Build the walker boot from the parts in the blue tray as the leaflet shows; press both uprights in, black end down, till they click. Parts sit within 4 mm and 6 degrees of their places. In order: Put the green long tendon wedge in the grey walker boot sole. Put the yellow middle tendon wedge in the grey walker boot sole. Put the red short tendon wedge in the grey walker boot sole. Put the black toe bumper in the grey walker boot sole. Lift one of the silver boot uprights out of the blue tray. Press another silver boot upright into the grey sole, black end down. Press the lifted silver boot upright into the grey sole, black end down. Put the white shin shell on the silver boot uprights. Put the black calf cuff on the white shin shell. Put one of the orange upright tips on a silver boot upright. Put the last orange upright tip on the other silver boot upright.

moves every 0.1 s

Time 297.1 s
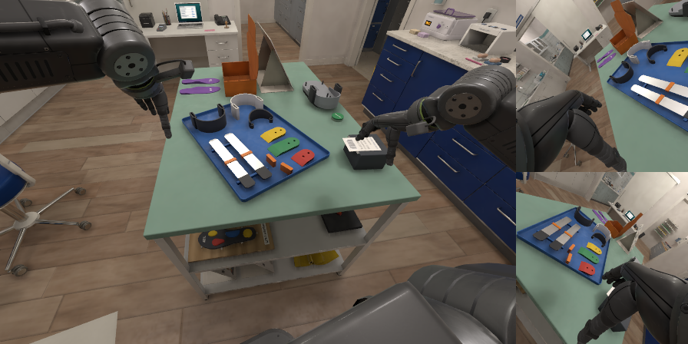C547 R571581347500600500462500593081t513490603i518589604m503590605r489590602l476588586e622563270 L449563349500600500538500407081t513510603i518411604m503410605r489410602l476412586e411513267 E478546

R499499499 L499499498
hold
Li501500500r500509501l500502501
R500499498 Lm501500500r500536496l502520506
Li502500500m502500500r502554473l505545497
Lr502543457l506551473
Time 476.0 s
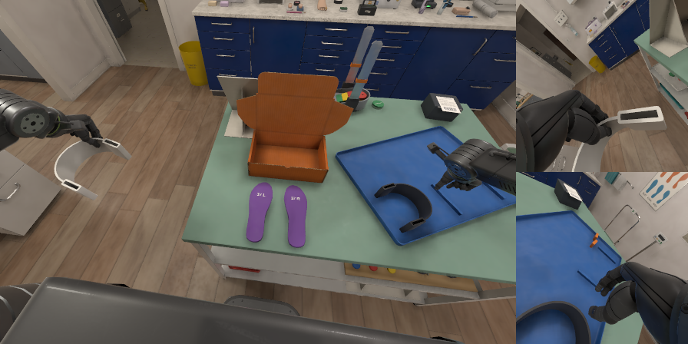C554 R643633335500600500596500529024t513521605i520557606m505558605r491534555l482533550e625557259 L387605351500600500518500402000t513467604i520458606m505457605r492464547l481465542e374552255 E508554

hold
hold
hold
hold
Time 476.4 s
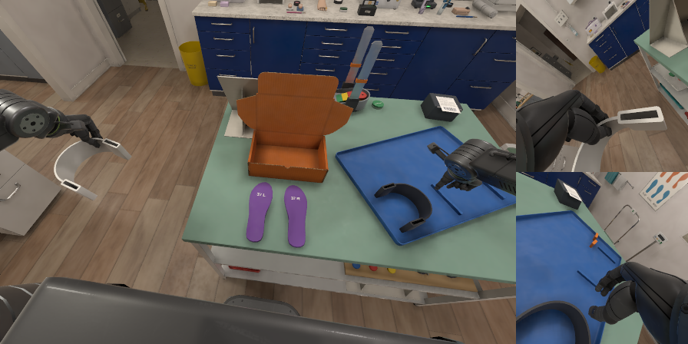C554 R643634335500600500596500529024t513521605i520557606m505558605r491534555l482533550e624557259 L387605351500600500518500402000t513467604i520458606m505457605r492464547l481465542e373552255 E508554

hold
R500502496500507500500
R500506492500514500500
R500511489500523500500
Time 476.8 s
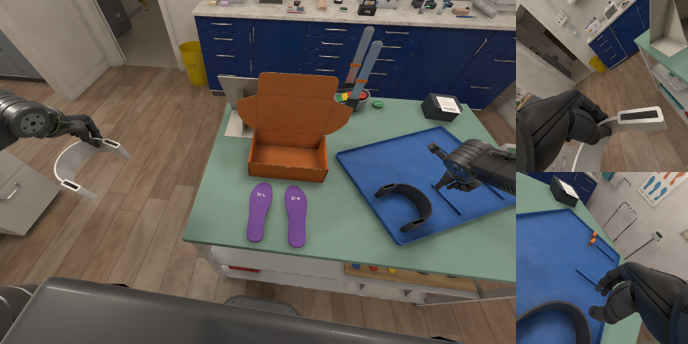C554 R643634334500600500597500524024t513521605i520557606m505558605r491534555l482533550e624557260 L387605351500600500518500402000t513467604i520458606m505457605r492464547l481465542e373552255 E508554

R500516488500528500500
R500521490500523500500
R500524492500515500500
R500519494
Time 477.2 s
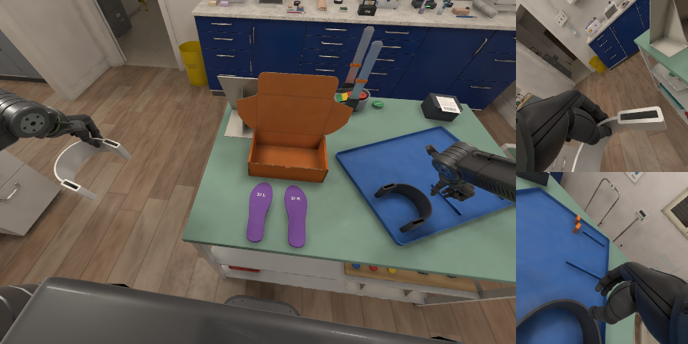C554 R643640331499600500600501499024t513521605i520557606m505558605r491534555l482533550e622561264 L387605351500600500518500402000t513467604i520458606m505457605r492464547l481465542e373552255 E508554

Lm499514492
hold
hold
hold
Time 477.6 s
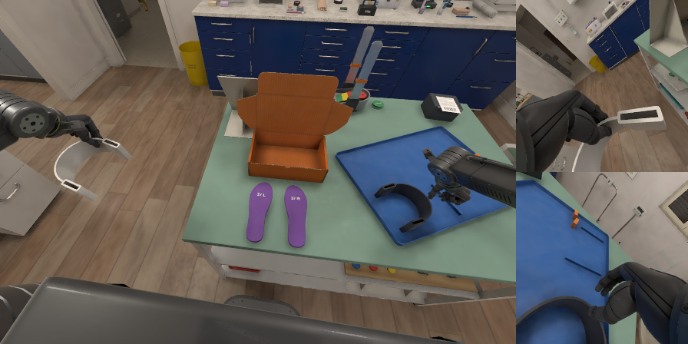C554 R643643331500600500600500496024t513521605i520557606m505558605r491534555l482533550e621562265 L387605351500600500518500402000t513467604i520458606m505457605r492464547l481465542e373553255 E508554

R501509499
R501519499
R501527499500500499500
R500528499e490513513
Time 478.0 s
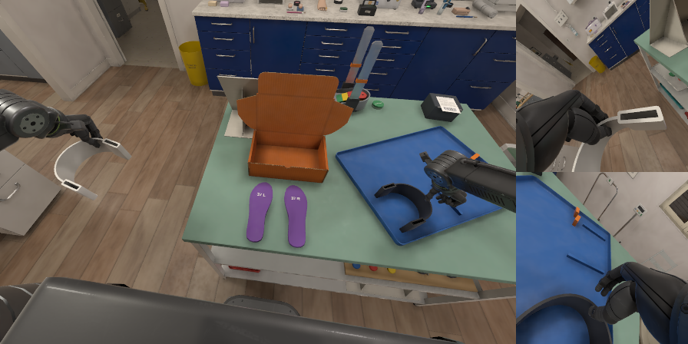C554 R643648331500600500600500496024t513521605i520557606m505558605r491534555l482533550e620564266 L387605351500600500518500402000t513467604i520458606m505457605r492464547l481465542e373552255 E508554

R500527499
R500523499
R500516499
hold
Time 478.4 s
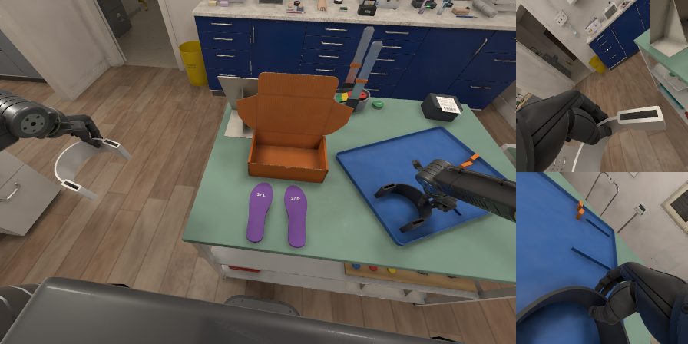C554 R643656331500600500600500496024t513521605i520557606m505558605r491534555l482533550e617568269 L387605351500600500518500402000t513467604i520458606m505457605r492464547l481465542e373552255 E508554

hold
hold
hold
Rt500504500i500496500m500497500
Rt500506500i500494500m500495500
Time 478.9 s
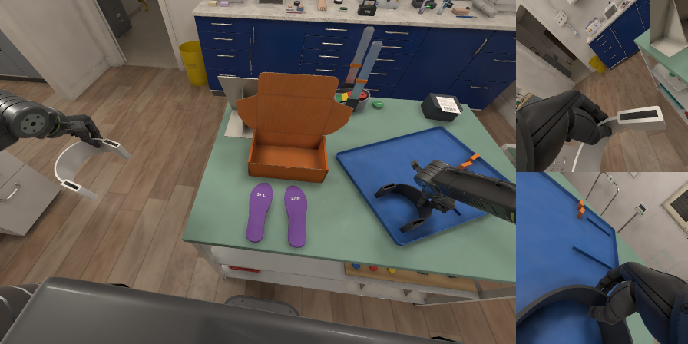C554 R643657331500600500600500496023t513521605i520557606m505557605r491534555l482533550e617569269 L387605351500600500518500402000t513467604i520458606m505457605r492464547l481465542e373552255 E508554

Ri500493500m500495500
Rt500505500i500493500m500495500
Rt500505500i500493500m500495500
Rt500505500i500493500m500495500
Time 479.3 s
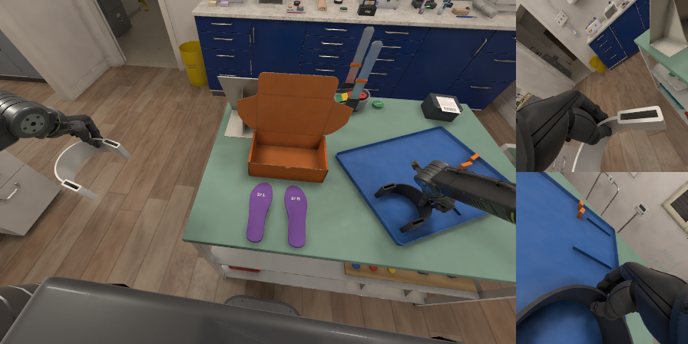C554 R643657331500600500600500496009t513528605i520548606m505551605r491534555l482533550e617569269 L387605351500600500518500402000t513467604i520458606m505457605r492464547l481465542e373552255 E508554

Rt500505500i500494499m500494500 Lt507465479i493521489m499514493
Rt500503500m500494500
Rt500500499m500494499
Rt501509497i499494498m500497498
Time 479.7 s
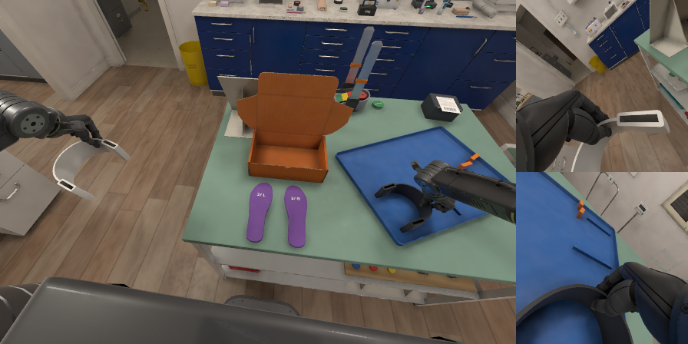C554 R643657331501600500600499496001t513530605i520544606m506544606r491534555l482533550e617569269 L387605351500600500518500402000t512468604i521459605m506456606r492464547l481465542e373552255 E508554

Rt502523490i497488495m499493495r500500498l501500498
Rt505535482i495483492m498488492
Rt505535480i493482491m498486491r500500498
Ri493482491m498485491r500500498l501500498
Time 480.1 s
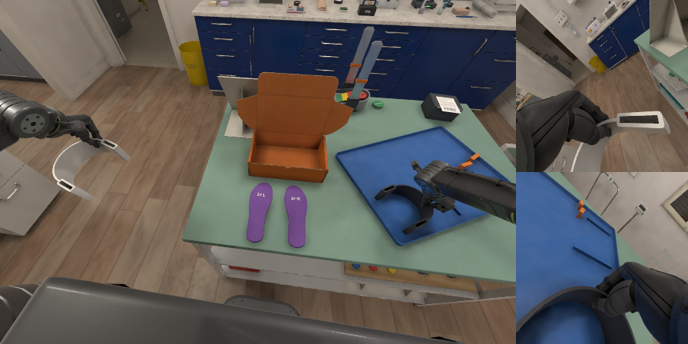C554 R643657331501600500600499496000t512533604i521543606m507544605r491534553l482533548e617569269 L387605351500600500518500402000t512468604i521459605m506456606r492464547l481465542e373552255 E508554

Ri494481490r500500498
Rr500500498l500500498
R500498498r500500498l500500498
hold
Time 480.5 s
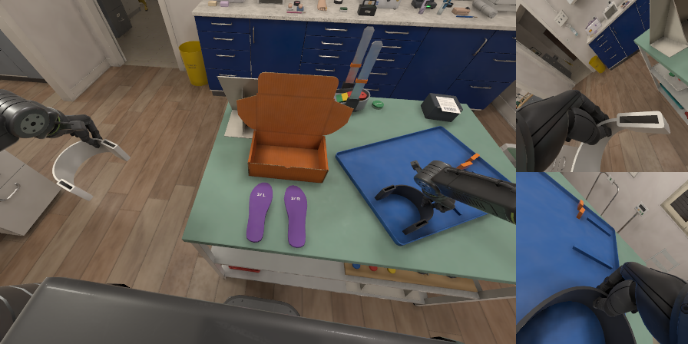C554 R643657331501600500600499496000t512533604i520543606m505544605r491534551l482533546e617569269 L387605351500600500518500402000t512468604i521459605m506456606r492464547l481465542e373552255 E508554

Ri494481490r500500498l500500498 Lt508464478i493519489m497515491
R500499499
R500497499
R499488500t507534480r500501498l500501499
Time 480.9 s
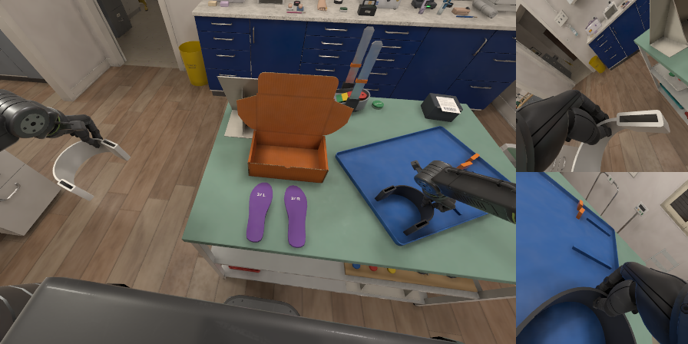C554 R643656331501600500600499496000t512533604i521542606m505544605r492534549l482533544e617568269 L387605351500600500518500402000t512468604i520458605m506457605r492464547l481465542e373552255 E508554

R497475501500498500500
R489459506500490500500
R481446512500480501500
R471438517500471501500e514469484
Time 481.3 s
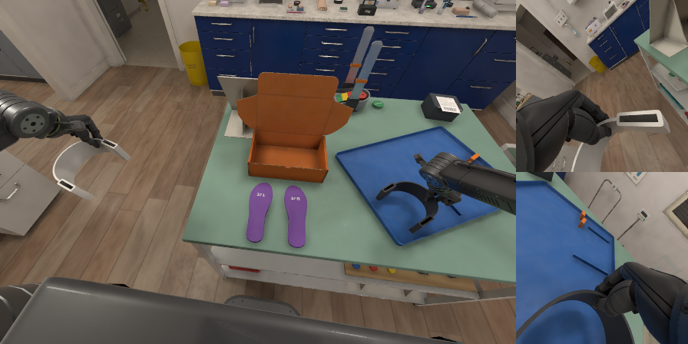C554 R640646332501600500600499505000t512533604i521542605m505544605r492535547l482534543e620563265 L387605351500600500518500402000t512468604i520458605m506457605r492464547l481465542e373552255 E508554

R465433521500466501500
R461430523500463500500
R460430524500462500500
R461433524500463500500
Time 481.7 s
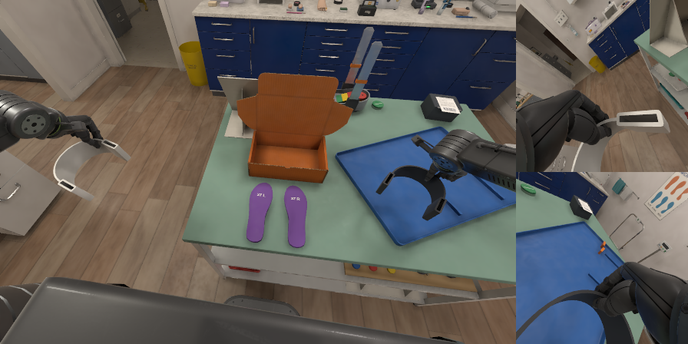C554 R629625340501600500591499542000t512533604i521542605m505544605r492535547l482534543e624554260 L387605351500600500518500402000t512468604i520458605m506457605r492464547l481465542e373552255 E508554

R464438522500465501500
R471449518500471501500
R478461512500478501500e500486500 Le500501502
R487476507500487500500
